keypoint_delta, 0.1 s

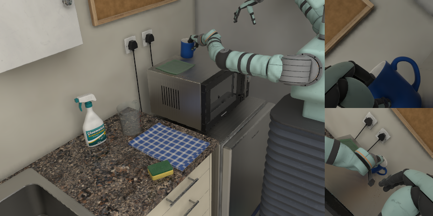R 372 389 1492, 0 100 0, -77 0 64, 81, tips 13 -10 103, 18 89 104, 3 90 105. L 124 563 1678, -33 83 45, 49 56 -67, 0, tips 13 -31 104, 17 -42 104, 6 -43 104. Camera 871, -4 49 87, 100 7 0

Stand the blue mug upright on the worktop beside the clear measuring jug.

R500500500500500500500500500 L500498499500500501500499501t504473486i499514492m498509495
